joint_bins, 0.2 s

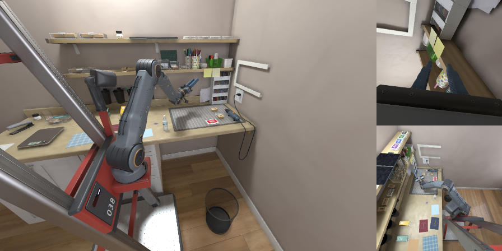R joints -61 38 97 27 -74 -35, 594 676 1092, 76 49 42, -44 87 -23, 42. Torso joints 457. Camera 262 -495 1351, 19 84 -51, 97 -22 -1

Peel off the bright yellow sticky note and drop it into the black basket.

127 127 129 129 128 127 84 114
